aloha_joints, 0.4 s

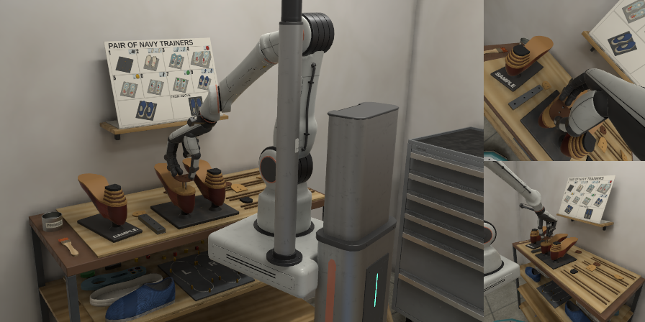R joints 8 -17 142 18 23 -39, 480 -9 182, 0 0 -100, 100 8 0, 42, tips 21 37 176, 33 103 177, 9 99 178, -14 60 80, -31 60 72. Torso joints 530. Base. Camera -755 1098 717, 64 -72 -29, -75 -66 0
[0.144, -0.294, 2.486, 0.316, 0.395, -0.675, 0.31, 0.021, 0.037, 0.176, 0.033, 0.103, 0.177, 0.009, 0.099, 0.178, -0.014, 0.060, 0.080, -0.031, 0.060, 0.072, 0.530, 0.000, 0.000, 0.000]

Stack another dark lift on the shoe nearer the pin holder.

[0.143, -0.287, 2.493, 0.335, 0.379, -0.685, 0.20, 0.023, 0.049, 0.174, 0.033, 0.100, 0.177, 0.009, 0.092, 0.176, -0.015, 0.061, 0.079, -0.031, 0.060, 0.072, 0.530, 0.000, 0.000, 0.000]
